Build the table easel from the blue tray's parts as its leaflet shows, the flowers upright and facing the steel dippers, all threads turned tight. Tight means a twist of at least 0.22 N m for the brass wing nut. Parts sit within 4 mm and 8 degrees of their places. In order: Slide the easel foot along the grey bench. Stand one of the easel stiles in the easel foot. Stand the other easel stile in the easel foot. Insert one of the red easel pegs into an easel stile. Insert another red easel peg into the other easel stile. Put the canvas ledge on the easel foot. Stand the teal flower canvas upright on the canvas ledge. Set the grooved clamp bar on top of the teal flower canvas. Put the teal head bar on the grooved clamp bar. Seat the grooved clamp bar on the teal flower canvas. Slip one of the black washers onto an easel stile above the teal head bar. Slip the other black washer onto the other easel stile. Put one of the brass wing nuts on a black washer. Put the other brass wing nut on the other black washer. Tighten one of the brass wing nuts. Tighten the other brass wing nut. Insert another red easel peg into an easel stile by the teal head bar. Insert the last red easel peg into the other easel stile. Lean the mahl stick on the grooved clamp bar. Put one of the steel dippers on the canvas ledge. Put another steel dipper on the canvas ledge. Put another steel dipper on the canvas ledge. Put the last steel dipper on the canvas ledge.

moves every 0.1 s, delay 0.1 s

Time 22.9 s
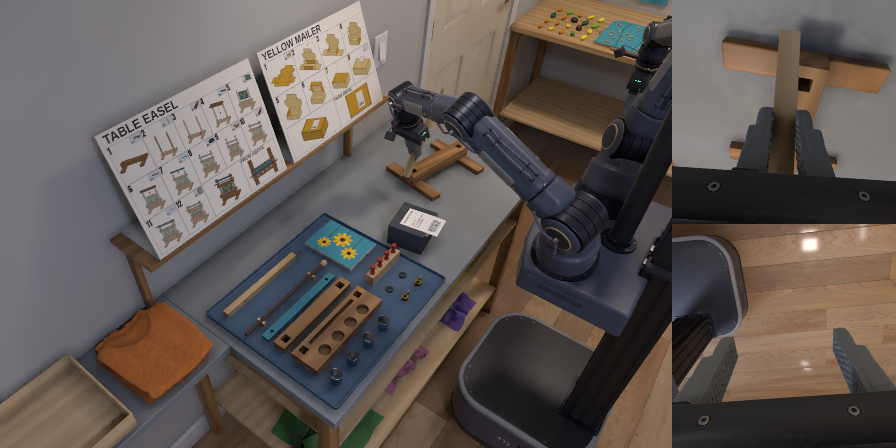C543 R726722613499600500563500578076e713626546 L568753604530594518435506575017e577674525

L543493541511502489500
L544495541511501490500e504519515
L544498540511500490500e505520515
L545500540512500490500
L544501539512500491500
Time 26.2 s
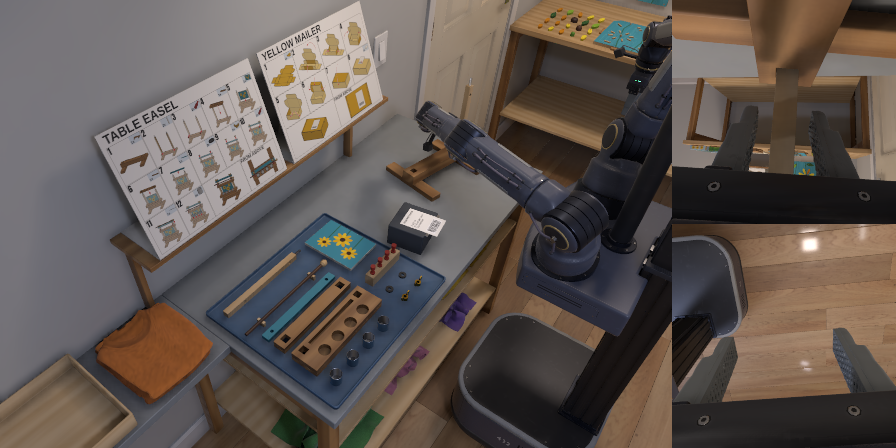C543 R726722613499600500563501578076e713626546 L608766642559566547438500578040e585702541

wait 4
L501498499
hold
hold
hold
L492490492
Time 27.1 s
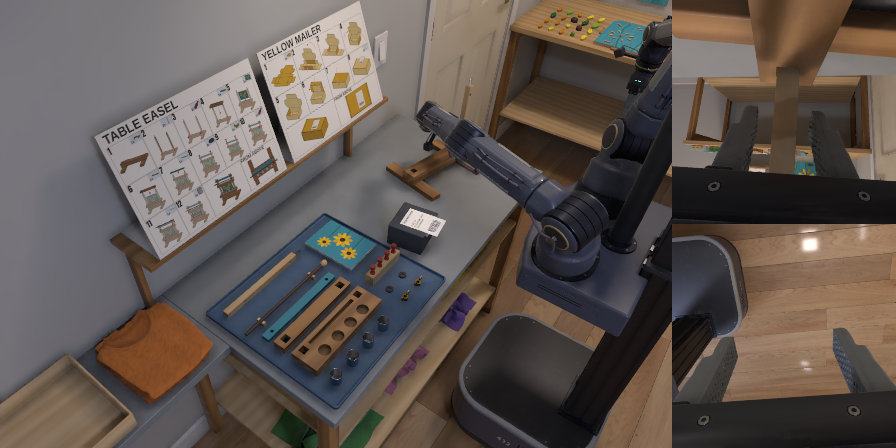C543 R726722613499600500563501578076e713626546 L608766642559566547438500578040e585701541

L484481486
L479476483
L481477482500500500496
L484481484499500501500
L483487485498499502500
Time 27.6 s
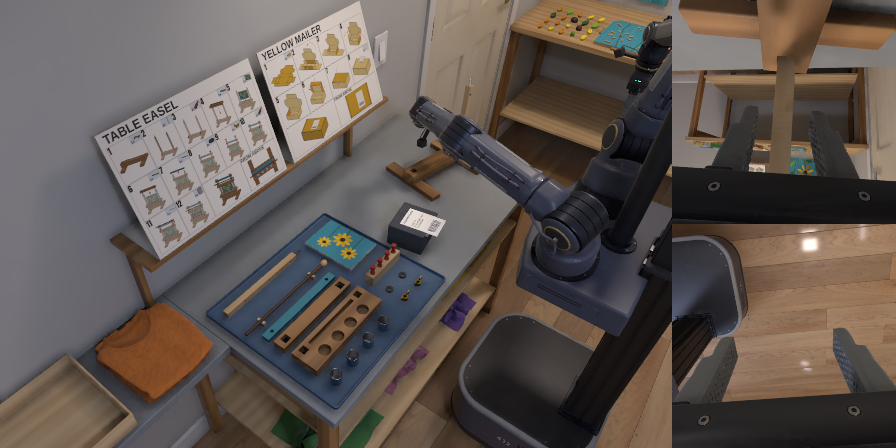C543 R726722613499600500563501578076e713626546 L600757635559566547438500578040e578692534

L477495480495499506500
L468500472492498509500e493482487
L462504466490497511500e492482486
L458507463489497512500
L456509462489497512500
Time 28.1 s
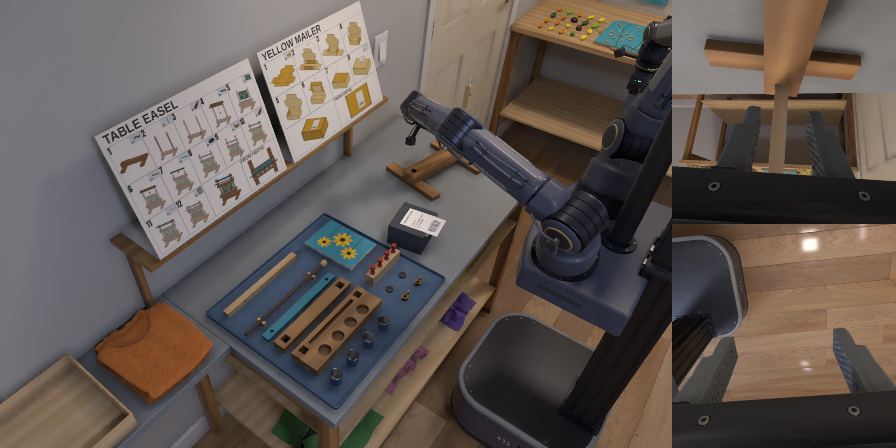C543 R726722613499600500563501578076e713626546 L585756623547579540435500576036e574682526

L456509462489497512500
L458510462489498512500
L460509464489498512500
L467507470491498510500
L473506476493498508500
